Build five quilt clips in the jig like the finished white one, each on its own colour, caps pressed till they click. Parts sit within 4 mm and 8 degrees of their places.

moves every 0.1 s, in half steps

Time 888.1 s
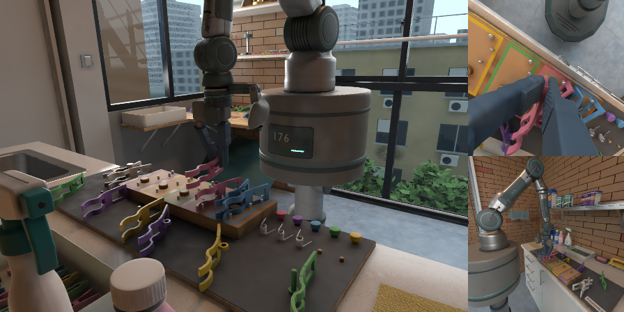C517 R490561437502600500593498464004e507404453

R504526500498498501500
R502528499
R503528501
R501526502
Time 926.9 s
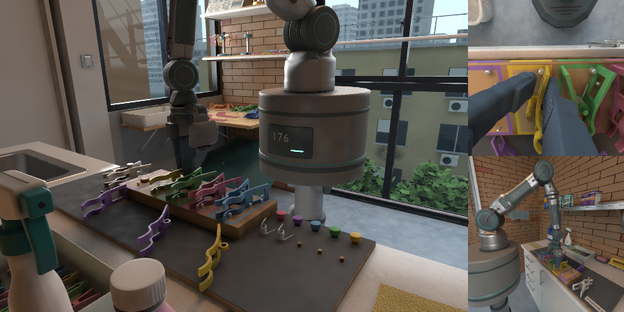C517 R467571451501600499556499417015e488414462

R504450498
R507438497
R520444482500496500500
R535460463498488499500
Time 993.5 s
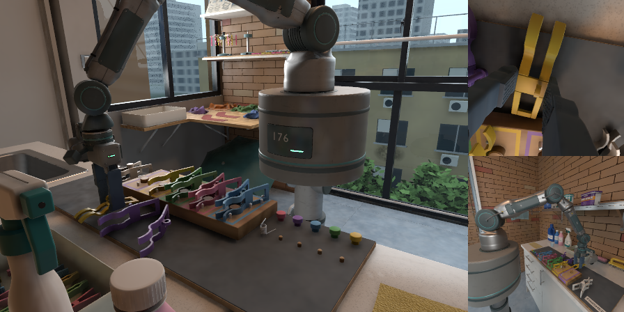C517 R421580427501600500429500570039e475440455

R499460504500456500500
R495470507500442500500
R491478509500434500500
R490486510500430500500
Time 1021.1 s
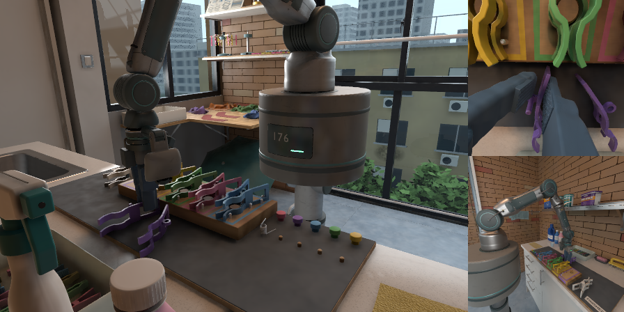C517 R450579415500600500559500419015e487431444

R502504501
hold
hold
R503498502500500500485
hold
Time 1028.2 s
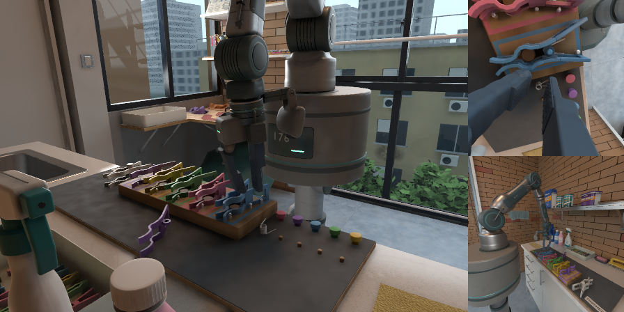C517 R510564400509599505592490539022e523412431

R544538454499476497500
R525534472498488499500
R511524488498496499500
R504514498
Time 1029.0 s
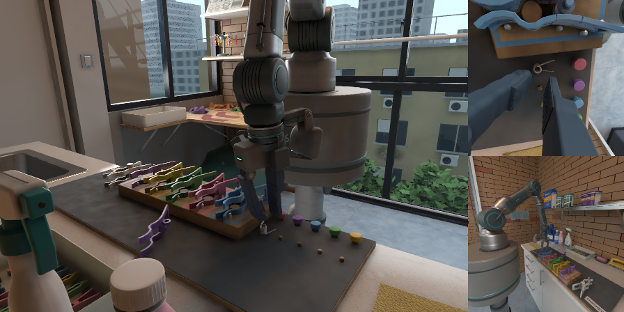C517 R516573393510599506586489549022e526420423

hold
R501498503
hold
R500498504
R499498506
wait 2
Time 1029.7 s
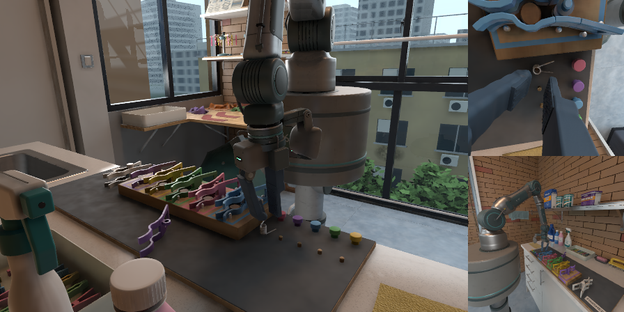C517 R516573393510599506586489549022e525420423

R499498502
R499500502
R496510502
R495520501
R495530501
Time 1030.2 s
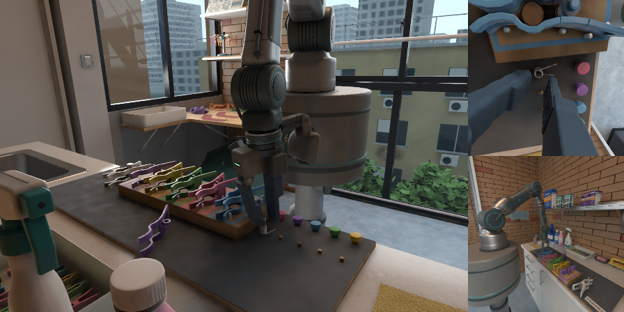C517 R516576393510599506586489549022e524422422

R497532501
R497526501
R497516501
R498510503
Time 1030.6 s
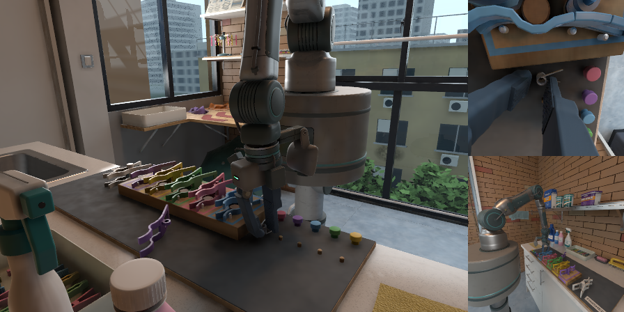C517 R515582393510599506586489549022e523427419

R499504502
R499500502
hold
R499498502500500500487
hold
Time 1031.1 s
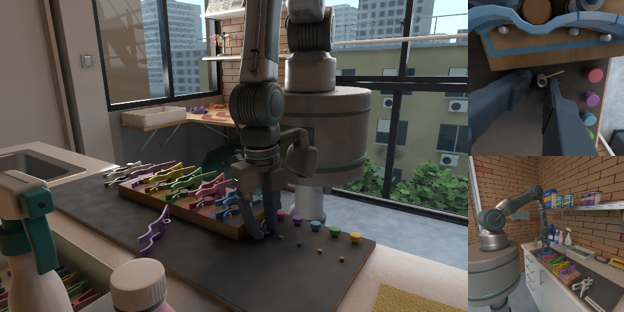C517 R515582393510599506586489549022e522428419

R501498503
hold
R501496503
R501486503500500500496
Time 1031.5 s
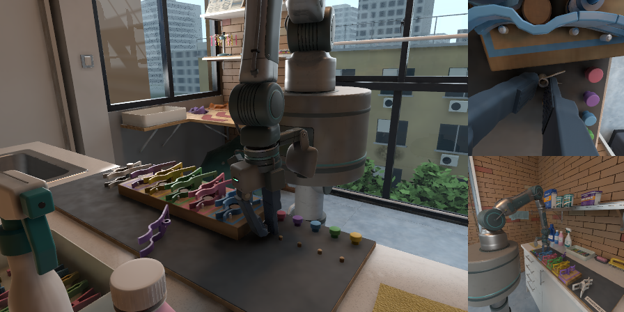C517 R515582393510599506586489549013e523428419

R501470503
R501448503
R497432505
R483430518
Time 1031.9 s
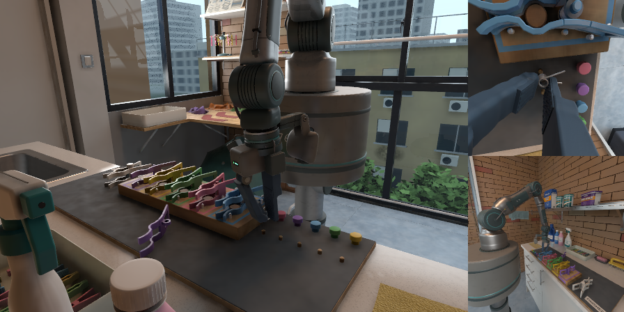C517 R515573393509599506586489549012e524420423

R467440534
R447452552
R430462566
R424470572500502500500
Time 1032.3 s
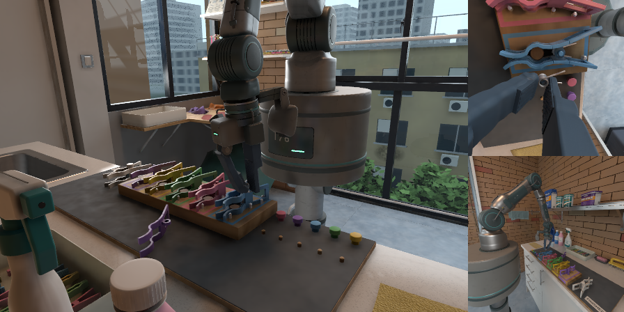C517 R504562402510599505586489549012e519411434

R423478574
R423482576503502499500
R421486575
R422488573
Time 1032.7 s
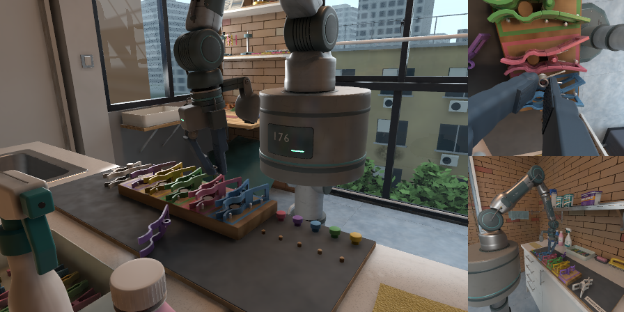C517 R488558418512599505587487548012e509408445

R423490574
R423492574502502501500
R423496574
R423500574
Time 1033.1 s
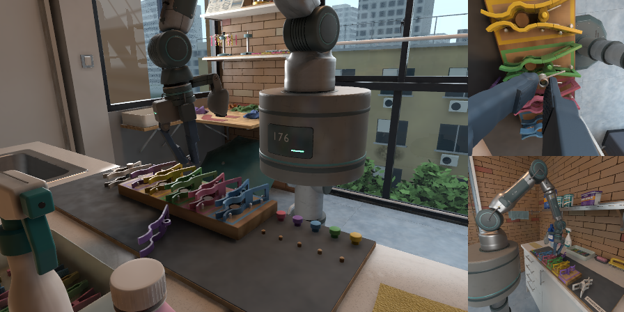C517 R471557433512599505587487547012e499408456

R421502573502502501500
R422504574
R424506570
R431510565504500500500
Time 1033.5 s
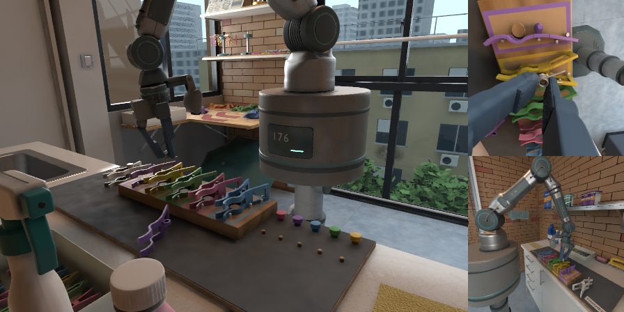C517 R454558449513599505588486546012e490411466

R441516557
R458518541502500501500
R475516525
R489512512
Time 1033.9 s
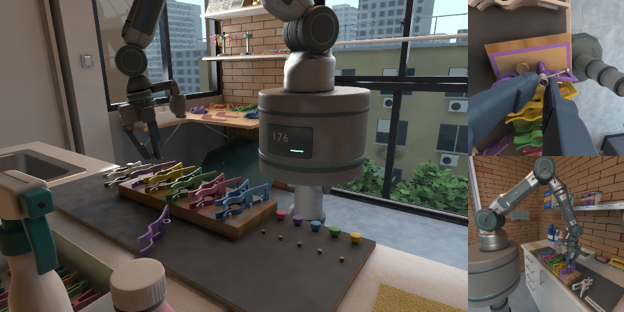C517 R444562458513599506588485546012e483416471

R498508504
R500504500
hold
hold
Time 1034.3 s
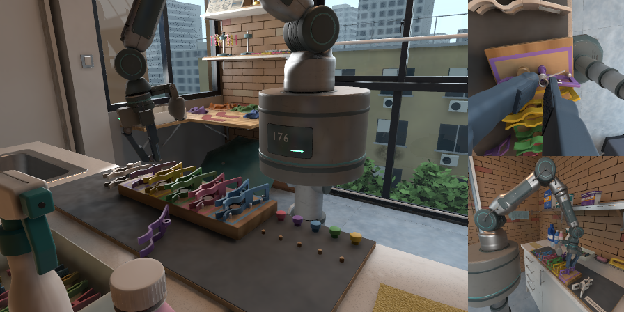C517 R444564459513599507588486546012e482417471

hold
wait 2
R505496498
hold
hold
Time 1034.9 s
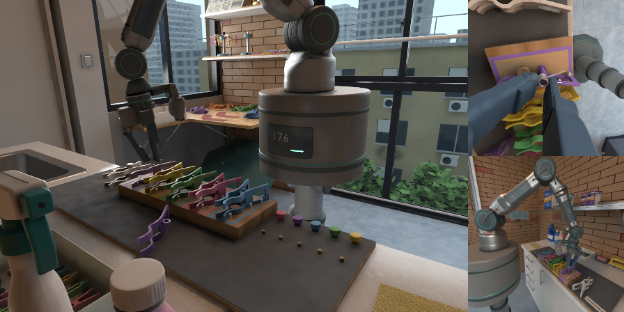C517 R444564459513599507588486546012e482417471

R504498500
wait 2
R506502501499500502500
R508506502496500503500
R508510502496500503500
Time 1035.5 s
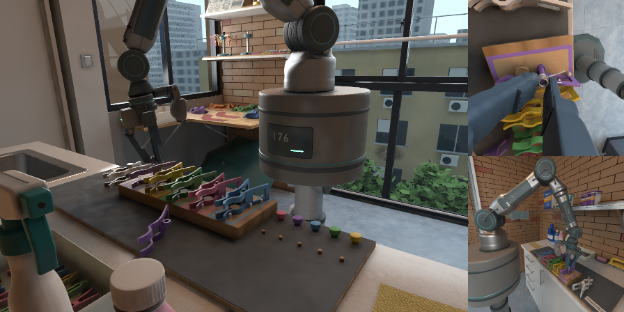C517 R445565459512599505588487546012e482417471

R505510503
R504508502
hold
R503500499
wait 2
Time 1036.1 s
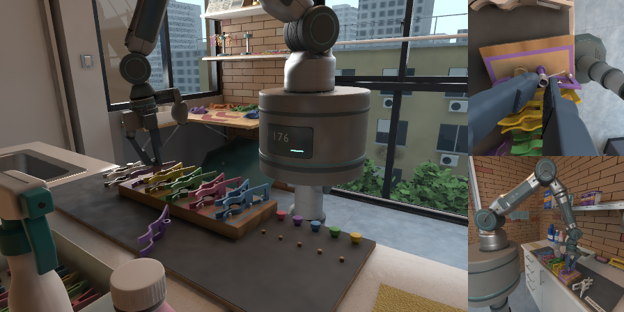C517 R445566459511599505588488546012e481418471

R503500499499500502510
hold
hold
hold
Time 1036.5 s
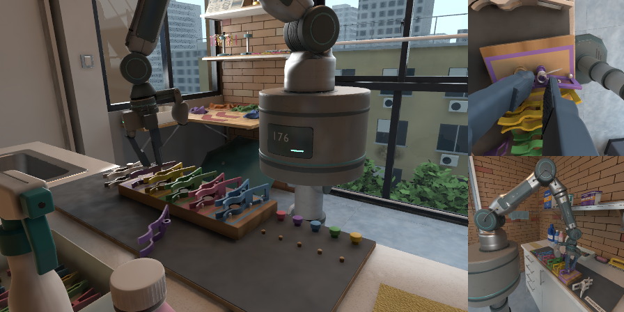C517 R445566459511599505588488546022e481418471

hold
hold
R503494499500500500492
R504482497
